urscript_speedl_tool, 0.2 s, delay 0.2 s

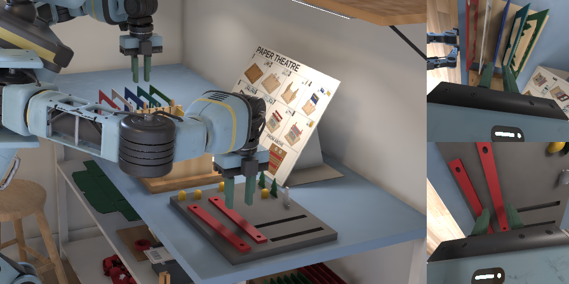R 77 685 1403, -1 100 0, 89 1 46, 38. L -187 569 1944, 0 100 0, 90 0 44, 22. Base. Camera 1535, 1 36 93, 100 -3 0

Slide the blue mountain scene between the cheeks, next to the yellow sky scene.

speedl(in_tool([0.002, 0.000, 0.000, 0.00, 0.00, 0.00]), a=5) # right
rq_move(166) # right
speedl(in_tool([0.036, -0.006, 0.068, 0.00, 0.00, 0.00]), a=5) # left
rq_move(204) # left
set_base([0.000, 0.000, 0.00])
